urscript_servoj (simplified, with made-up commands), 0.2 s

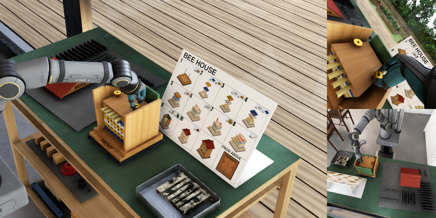R joints 33 29 15 76 22 49 -52, 582 -126 175, -1 0 -100, 94 34 -1, 10, tips 13 23 104, 14 53 105, 5 38 53. Torso joints 497. Base. Camera -164 -1167 1131, 51 61 -60, 78 -63 1
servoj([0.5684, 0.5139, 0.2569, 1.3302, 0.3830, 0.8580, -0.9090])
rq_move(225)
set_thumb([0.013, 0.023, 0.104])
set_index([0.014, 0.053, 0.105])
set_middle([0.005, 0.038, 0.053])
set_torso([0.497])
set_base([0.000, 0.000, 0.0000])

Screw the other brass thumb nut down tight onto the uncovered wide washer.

servoj([0.2368, 0.3801, -0.0445, 1.5083, 0.0772, 0.6214, -0.0977])
rq_move(255)
set_thumb([0.016, 0.040, 0.098])
set_index([0.016, 0.037, 0.099])
set_base([0.000, 0.000, -0.0001])
